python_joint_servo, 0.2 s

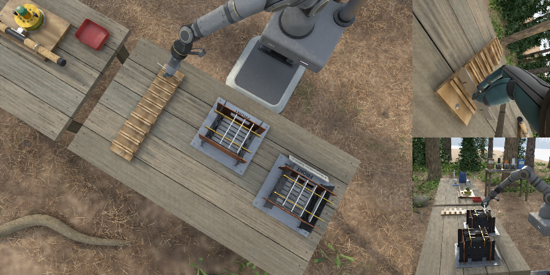R joints 23 44 -25 92 79 26 -111, 497 -347 854, -1 -31 -95, 100 0 -1, 0, tips 13 35 104, 17 44 105, 3 44 105. Torso joints 526. Base. Camera 791 -4 1919, -12 -7 -99, -51 86 0
arm.servo_j([0.409, 0.762, -0.431, 1.600, 1.386, 0.449, -1.931])
arm.gripper.move(0.000)
arm.move_thumb(0.013, 0.035, 0.104)
arm.move_index(0.017, 0.044, 0.105)
arm.move_middle(0.003, 0.044, 0.105)
torso.move(0.526)
base.move(0.000, 0.000, 0.000)

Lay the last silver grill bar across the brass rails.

arm.servo_j([0.393, 0.686, -0.427, 1.646, 1.348, 0.503, -1.959])
arm.move_thumb(0.018, 0.068, 0.085)
arm.move_index(0.016, 0.023, 0.093)
arm.move_middle(0.005, 0.031, 0.098)
